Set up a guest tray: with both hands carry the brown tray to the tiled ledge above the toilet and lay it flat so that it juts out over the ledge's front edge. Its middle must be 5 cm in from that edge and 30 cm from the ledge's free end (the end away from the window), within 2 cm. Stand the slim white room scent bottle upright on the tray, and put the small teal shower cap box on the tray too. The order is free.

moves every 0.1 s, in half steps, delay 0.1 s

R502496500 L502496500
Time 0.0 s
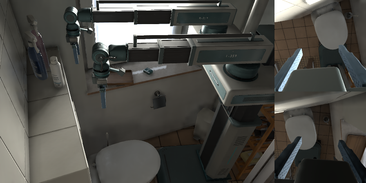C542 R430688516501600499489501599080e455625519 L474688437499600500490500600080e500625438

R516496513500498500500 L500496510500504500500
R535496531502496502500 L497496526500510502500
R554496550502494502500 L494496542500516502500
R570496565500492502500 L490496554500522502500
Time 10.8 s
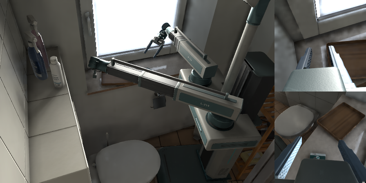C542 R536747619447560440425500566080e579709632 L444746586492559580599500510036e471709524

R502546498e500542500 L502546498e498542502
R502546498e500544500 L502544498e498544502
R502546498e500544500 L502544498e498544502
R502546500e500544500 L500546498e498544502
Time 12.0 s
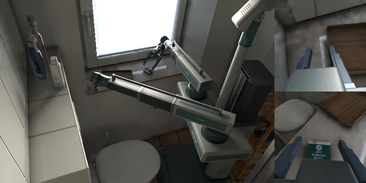C542 R536771619446559439425500566080e579734633 L444771586492558581599500510036e471734523

hold
hold
R502512498506500494500
R502528498514502489500
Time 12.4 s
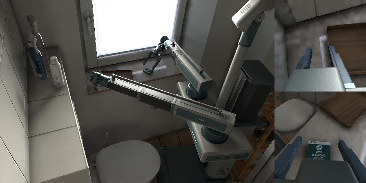C542 R536772619447559440425500566080e579734633 L444771586492558581599500510036e471734523

R502536498519502485500
R504536498519500483500
R502530498517500485500
R502522498512502488500
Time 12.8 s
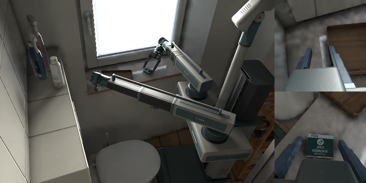C542 R536781618455574450426500567080e575734627 L444771586492558581599500510036e471734523

R502510498
R502500498502500500500
R502498498502500500500
R502498498500500500497
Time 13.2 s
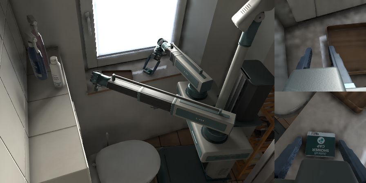C542 R537782618457577452426500568080e574734625 L444771586492558581599500510036e471734523

hold
hold
hold
hold
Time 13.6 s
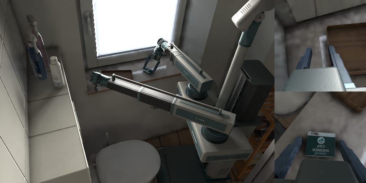C542 R537782618457577452426500568077e574734625 L444771586492558581599500510036e471734523

R502496498500500500497
hold
R502498500500500500497
hold
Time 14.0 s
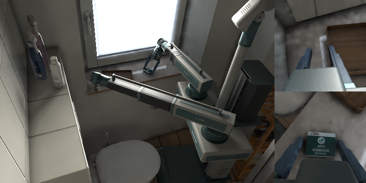C542 R537782618457577452426501568071e574734625 L444771586492558581599500510036e471734523

R502496498500500502497
hold
R500498498500500500497
hold
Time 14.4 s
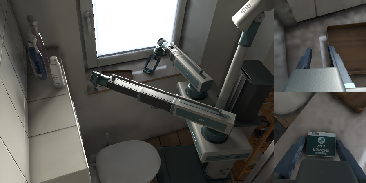C542 R537782618457576452426500568065e574734625 L444771586492558581599500510036e471734523

R502498500500500500497
hold
R502496498500500500497
hold
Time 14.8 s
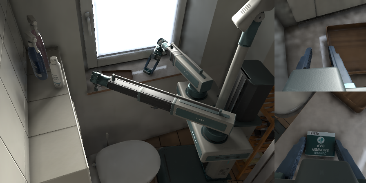C542 R537782618457577452426501568060e574734625 L444771586492558581599500510036e471734523

R502496498500500502497
hold
R502498498500500500500
R500498498
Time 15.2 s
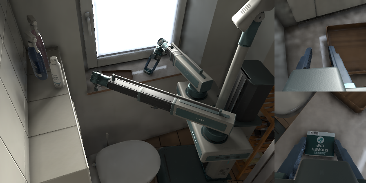C542 R537782618457577452426500568059e574734625 L444771586492558581599500510036e471734523

hold
hold
hold
R502486498494500506500
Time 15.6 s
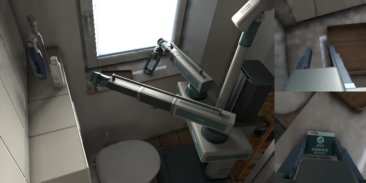C542 R537782618457577452426500567059e574734625 L444771586492558581599500510036e471734523

R500472498488500512500
R498458498481502517500
R494450496479506521500
R482456495483518519500
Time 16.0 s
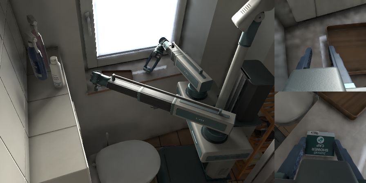C542 R536775618447564444428500569059e578734629 L444771586492558581599500510036e471734523

R470466493487530514500
R466478493494534508500
R464488495498536504500
R464492495500536502500
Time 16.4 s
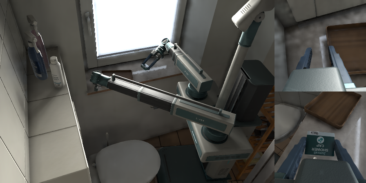C542 R528770617431557456447500585059e581734621 L444771586492558581599500510036e471734523

R466494495500538502500
R466496497500538502500
R466496501500536500500
R457496512502536500500
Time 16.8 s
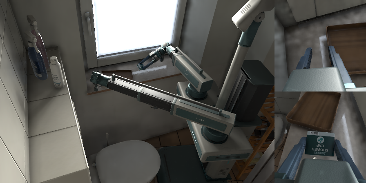C542 R520770617421557477473501596059e580734608 L444771586492558581599500510036e471734523

R451496524502536502500
R445496530500536502500
R443496530500538500500
R443496524502538502500
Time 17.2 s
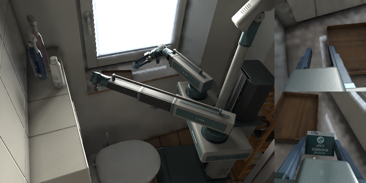C542 R508770623418557500501501600059e573734602 L444771586492558581599500510036e471734523

R445494516502536502500
R446496508502536500500
R448496502500536500500
R450494492500536502500
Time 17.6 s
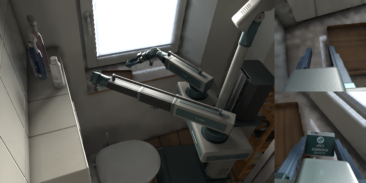C542 R495770625422558523528500596059e561734593 L444771586492558581599500510036e472734523

R455494482500538502500
R463494473500538502500
R471494469500536502500
R481494463500536502500
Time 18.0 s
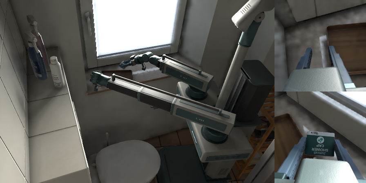C542 R486770620431557544554500584059e550734579 L444771586492558581599500510036e471734523

R490496460500536500500
R500496458500538500500
R510494460500538502500
R522494459500538502500
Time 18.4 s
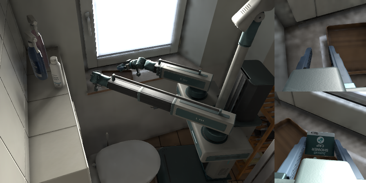C542 R485770611446557562575500566059e542734564 L444771586492558581599500510036e471734523

R528496461500538500500
R523496467500536500500
R515496471500536502500
R501498474498536500500
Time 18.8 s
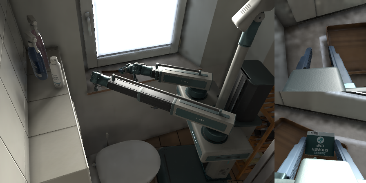C542 R490770604465557575591500542059e536734552 L444771586492558581599500510036e471734523

R487504477496536500500
R481512479492536498500
R485520481488532498500
R490532488480522497500
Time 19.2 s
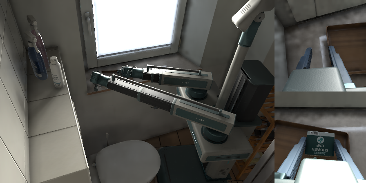C542 R486773599487562578599500516059e519734548 L444771586492558581599500510036e472734523

R498540492474510497500
R502534496476502497500
R502522498484500497500
R500510498492500498500
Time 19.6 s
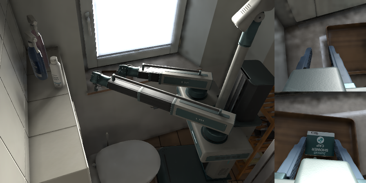C542 R486780598492574567599500512059e516734552 L444771586492558581599500510036e472734523

hold
hold
hold
hold
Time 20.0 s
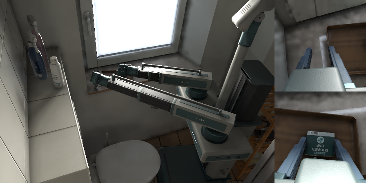C542 R485781598492575566599500512059e515734553 L444771586492558581599500510036e472734523

R502496500500500502517
hold
R502496498500500500500
hold
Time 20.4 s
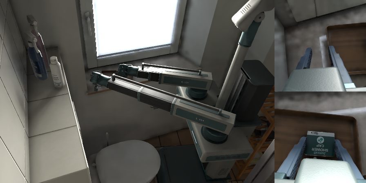C542 R485781598492575566599501512059e516734553 L444771586492558581599500510036e472734523

hold
hold
R502494500502500500500 L502496500
R502482500510500500500 L506496508
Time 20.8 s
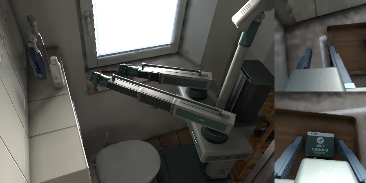C542 R485781598492574567599500512076e515734553 L444771586492558581599500510036e472734523

R504468500518500503497 L509496516
R516454501526500505500 L515494523
R532446503530500503500 L517494527
R562460508522500503500 L517494529
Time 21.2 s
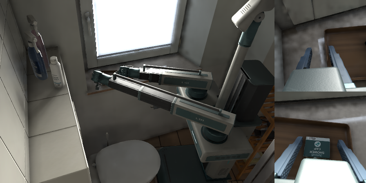C542 R488774599491563577599500512073e518734548 L446770590492558581599500510036e473734526

R582480511510500502497 L515496527500500500500
R578490511504500500500 L515494523
R558494506502500500497 L511494516
R530496503 L506496506
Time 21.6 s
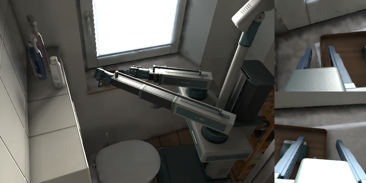C542 R503770601490557581599500512067e533734547 L449770596492557581599500510036e476734532

R510496500500500500497
hold
R502498498500500500497
hold
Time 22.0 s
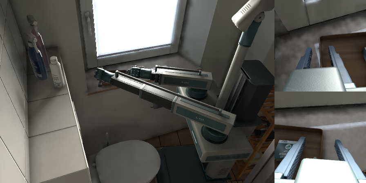C542 R505770601490557581599500512061e537734547 L450770597492558581599500510036e476734532

R502496498500500500497
hold
R502496500500500500497
hold
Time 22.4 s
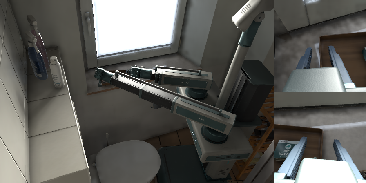C542 R505770601490557581599500512055e537734547 L450770596492558581599500510036e476734532

R502498498500500500497
hold
R502496498500500500497
hold
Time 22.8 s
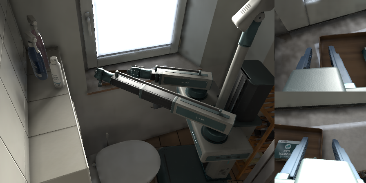C542 R505770601490557581599500512049e536734547 L450770596492558581599500510036e476734532

R502496498500500500497
hold
R502496500500500500497
hold
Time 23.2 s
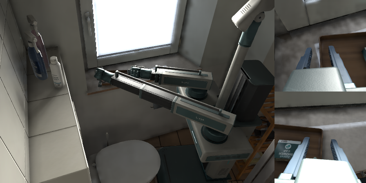C542 R505770601490557581599500512043e536734547 L450770596492558581599500510036e476734532

R502496498500500500497
hold
R502504498496500500493 L502502500496500500497
R504520500488500500500 L500516498488500500500
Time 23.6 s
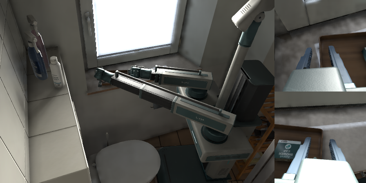C542 R505771601490558581599500512033e536734547 L449771596492558581599500510036e476734533

R504532498480502499496 L500528498482500499500
R504538496476502497500 L500534498478498497500
R506536498476500497497 L500534496476498497493
R504528498480500499500 L500528496480500497500
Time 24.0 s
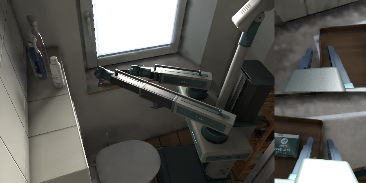C542 R506779601492571570599500512026e536734552 L449778596492570571599500511026e475734538

R504518496486502499500 L498518496486500499500
hold
hold
L504496498500500500500
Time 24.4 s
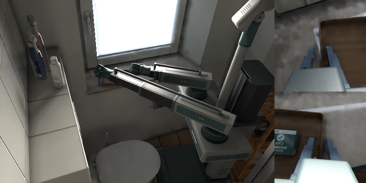C542 R506781601493575565599500511026e535734554 L449781596492575566599500511026e474734541

R502498500500500500474 L502496500500500500474
L502496500
hold
hold
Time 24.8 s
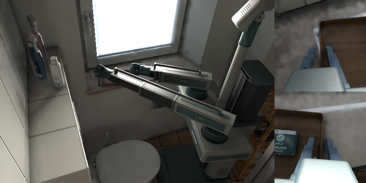C542 R506782601493576565599500511022e535734555 L449781596493575566599500511025e474734541

hold
hold
hold
hold
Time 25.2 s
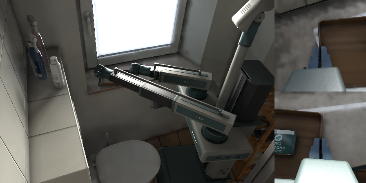C542 R506782601493576565599500511004e535734555 L448781596492575566599500511003e474734541

R500492498 L504492498
R500480498e500484500 L504480498e502484500
R500466498e500470500 L504466498e502470500
R500460498e500464500 L504460498e502464500
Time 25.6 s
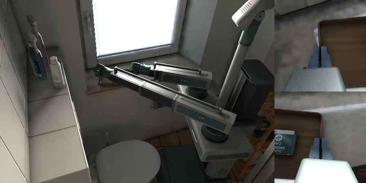C542 R506778601493576565599500511004e535731555 L448778596492575566599500511003e474731541

R500466498e500470500 L504464500e502470500
R500480498e500484500 L504480500e502484500
hold
hold
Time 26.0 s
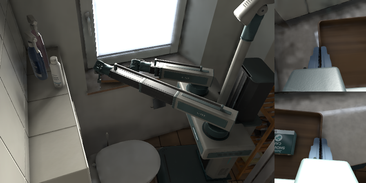C542 R506774601493576565599500510004e535726555 L448774596493575566599500511003e474726541

hold
hold
R497496486500496500500 L499496480500496500500
R489496472500492500500 L492496458500492500500
